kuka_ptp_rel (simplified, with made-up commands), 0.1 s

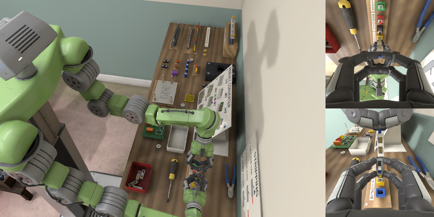R joints 3 24 31 30 105 -111 29, 609 6 930, 0 93 -36, 100 0 1, 10, tips 19 -13 145, 18 13 146, -18 13 146, -18 -14 146. L joints -9 22 64 24 69 -132 -116, 610 23 1005, 0 -34 -94, 100 0 0, 1, tips 19 8 131, 18 -8 130, -18 -5 131, -18 4 130. Torso joints 722. Base. Camera 541 -468 1990, -11 62 -78, 98 18 0

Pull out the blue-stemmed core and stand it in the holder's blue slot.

R: PTP_REL {A1 0.03, A2 -0.22, A3 0.64, A4 0.19, A5 0.20, A6 -0.36, A7 0.74}
R: GRIP(0.2)
L: PTP_REL {A1 0.18, A2 0.10, A3 1.08, A4 -0.64, A5 0.78, A6 -1.03, A7 0.75}
L: GRIP(0.0)
